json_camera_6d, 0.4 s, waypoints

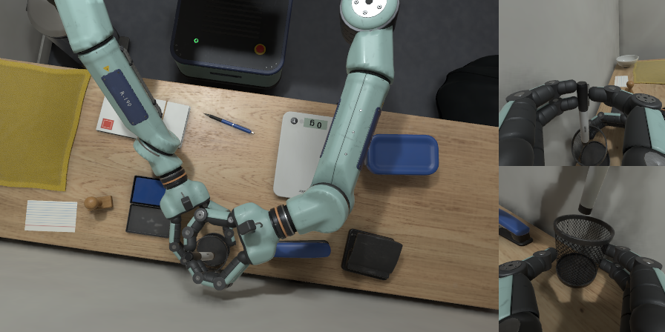R -97 199 887, 40 90 20, -89 43 -14, 74, tips 0 -54 177, 15 44 178, -15 42 178. L -115 176 705, -91 38 13, -34 -90 28, 15, tips 0 21 158, 15 -16 160, -15 -16 160. Camera 945, 0 -11 -99
{"right": {"position": [-0.097, 0.199, 0.887], "rotation": [0.215, 0.120, -0.969, -0.893, 0.427, -0.145], "gripper": 0.074, "thumb": [0.000, -0.054, 0.177], "index": [0.015, 0.044, 0.178], "middle": [-0.015, 0.042, 0.178]}, "left": {"position": [-0.115, 0.176, 0.705], "rotation": [-0.221, -0.211, -0.952, -0.339, -0.899, 0.278], "gripper": 0.015, "thumb": [0.000, 0.021, 0.158], "index": [0.015, -0.016, 0.160], "middle": [-0.015, -0.016, 0.160]}}

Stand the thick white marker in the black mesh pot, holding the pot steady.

{"right": {"position": [-0.097, 0.199, 0.887], "rotation": [0.215, 0.119, -0.969, -0.892, 0.427, -0.146], "gripper": 0.060, "thumb": [0.000, -0.042, 0.176], "index": [0.015, 0.033, 0.177], "middle": [-0.015, 0.033, 0.177]}, "left": {"position": [-0.109, 0.180, 0.765], "rotation": [-0.217, -0.210, -0.953, -0.340, -0.899, 0.276], "gripper": 0.000, "thumb": [0.000, 0.015, 0.156], "index": [0.015, -0.010, 0.158], "middle": [-0.015, -0.011, 0.158]}}
